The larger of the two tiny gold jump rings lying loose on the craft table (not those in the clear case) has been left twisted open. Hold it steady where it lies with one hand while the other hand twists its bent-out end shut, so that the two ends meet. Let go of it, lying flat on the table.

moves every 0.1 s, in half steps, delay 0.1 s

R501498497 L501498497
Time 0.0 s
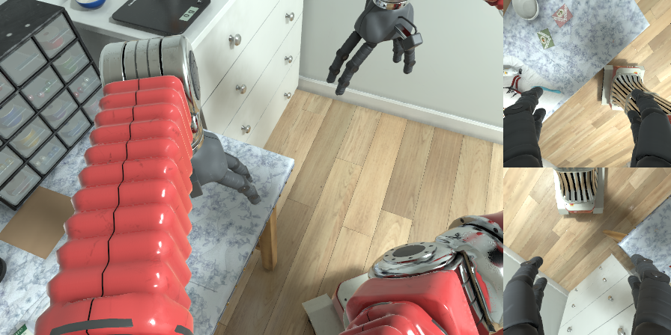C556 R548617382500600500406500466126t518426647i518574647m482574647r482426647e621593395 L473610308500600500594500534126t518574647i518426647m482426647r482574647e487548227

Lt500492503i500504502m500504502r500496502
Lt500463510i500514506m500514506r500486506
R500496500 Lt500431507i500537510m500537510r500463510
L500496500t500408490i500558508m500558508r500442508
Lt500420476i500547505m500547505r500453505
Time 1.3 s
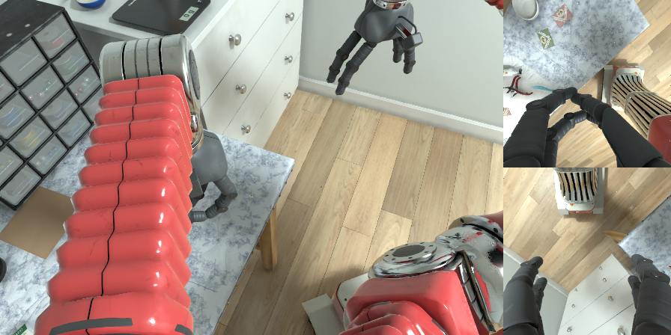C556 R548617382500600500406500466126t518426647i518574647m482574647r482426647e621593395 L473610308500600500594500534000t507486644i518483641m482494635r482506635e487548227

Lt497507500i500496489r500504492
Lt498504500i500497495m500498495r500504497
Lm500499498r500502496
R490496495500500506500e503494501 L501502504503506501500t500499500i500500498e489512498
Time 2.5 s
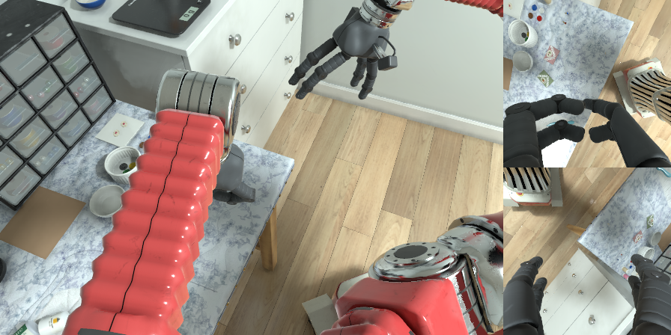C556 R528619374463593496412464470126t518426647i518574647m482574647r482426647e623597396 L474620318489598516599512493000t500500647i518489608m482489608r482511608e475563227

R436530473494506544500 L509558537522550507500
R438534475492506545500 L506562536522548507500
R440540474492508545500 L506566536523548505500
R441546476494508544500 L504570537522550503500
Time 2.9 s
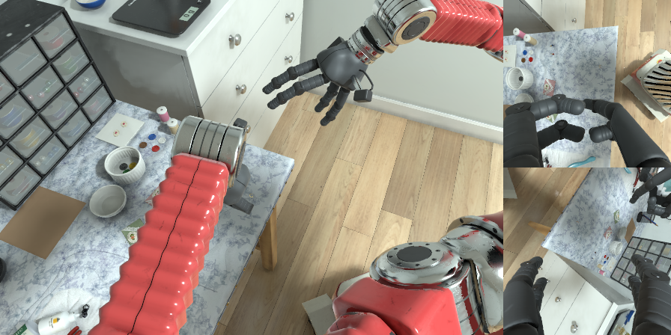C556 R511626368432573493430432477126t518426647i518574647m482574647r482426647e623614395 L476635329492593537587524457000t500500647i518489608m482489608r482511608e471573226

R440550474493508542500 L502572537522550501500
R445552475491508541500 L502570535521546499500
R450552477492508539500 L501568534521544499500
R460546482494508532500 L501556527516538499500
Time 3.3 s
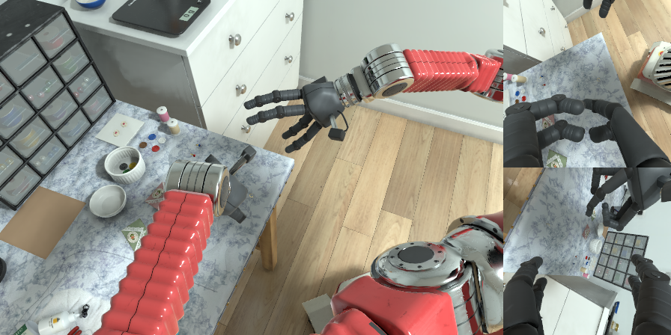C556 R498636363412548494453413485126t518426647i518574647m482574647r482426647e623635390 L477651338508585551566534433000t500500647i518489608m482489608r482511608e467581228

R471534484496506525500 L502540518512528498500
R484518491498502513500 L501520510506514500500
R497506497499502504500
L502500499500502500500
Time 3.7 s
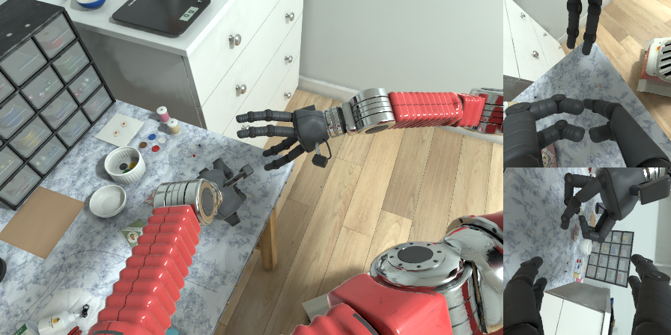C556 R491643360405532496469406490126t518426647i518574647m482574647r482426647e622650382 L477660342520580556552540424000t500500647i518489608m482489608r482511608e463587232

hold
hold
hold
hold
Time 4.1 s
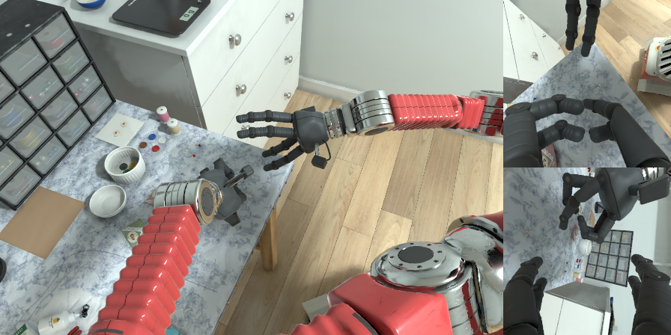C556 R491644360405531497469405490126t518426647i518574647m482574647r482426647e622651381 L478661343521580556550540423000t500500647i518489608m482489608r482511608e463587232

R499496498 L499496498
R499494498 L499494498
hold
hold
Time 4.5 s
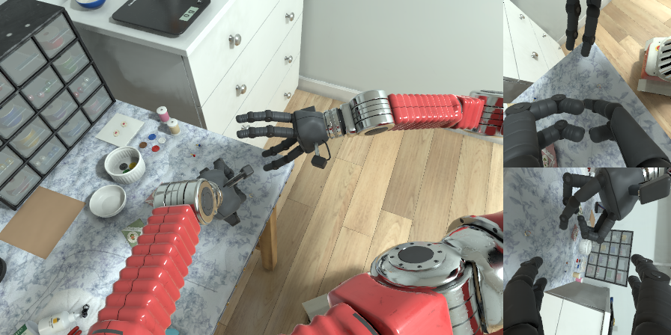C556 R491643360405531497469405490126t518426647i518574647m482574647r482426647e622651381 L478661343521580556551540424000t500500647i518489608m482489608r482511608e463587232

R499498498 L502498499
R494504494 L504504501
R487512487 L510512503
R478526480 L513526508
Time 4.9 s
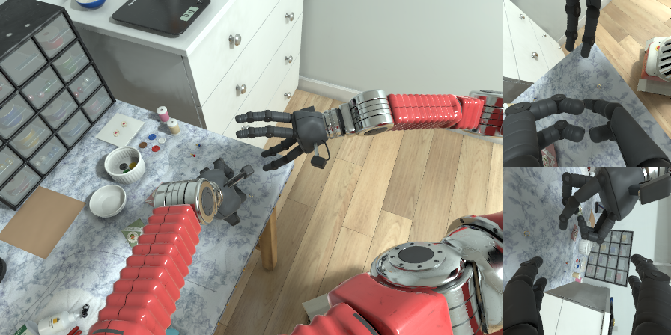C556 R490644359405531497469405490126t518426647i518574647m482574647r482426647e622651381 L478661343521580556551540424000t500500647i518489608m482489608r482511608e463587232

R475538477498498501500 L516538509
R479536482 L513536506
R488524489 L510524503
R495512491
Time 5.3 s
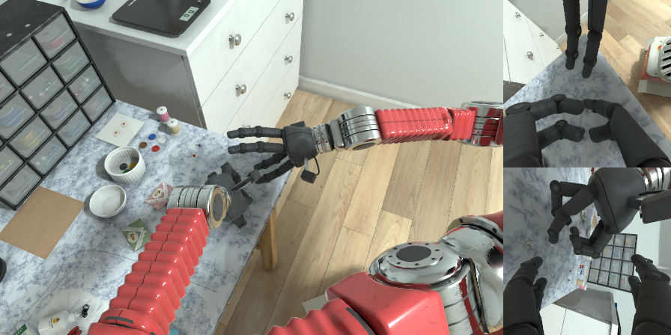C556 R485651355405531496470405491126t518426647i518574647m482574647r482426647e618655376 L481668345521580556551540423000t500500647i518489608m482489608r482511608e460590236

L502500499
L500498500
hold
R500498500
